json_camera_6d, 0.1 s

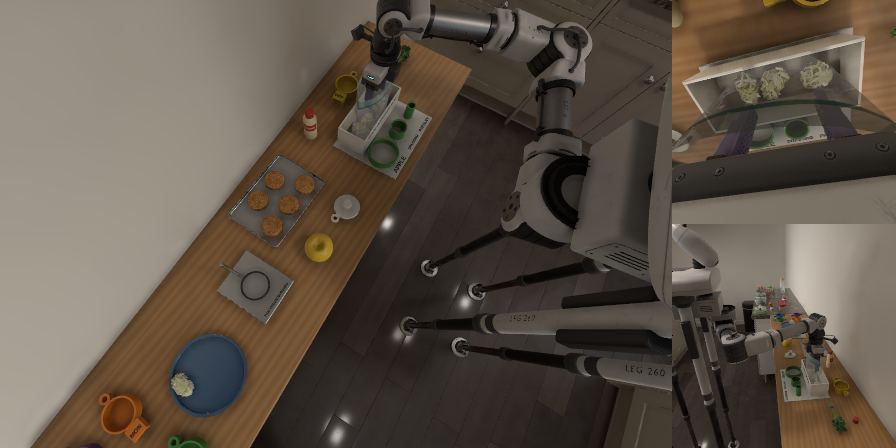R 107 -355 832, -4 32 95, 52 -80 29, 65. Base. Camera 1700, 3 -32 -95
{"arm": {"position": [0.107, -0.355, 0.832], "rotation": [-0.854, -0.502, 0.133, 0.518, -0.804, 0.291], "gripper": 0.065}, "base": [0.000, 0.000, 0.000]}

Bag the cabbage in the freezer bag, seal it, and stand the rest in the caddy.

{"arm": {"position": [0.107, -0.355, 0.833], "rotation": [-0.854, -0.502, 0.133, 0.518, -0.804, 0.292], "gripper": 0.065}, "base": [0.000, 0.000, 0.000]}
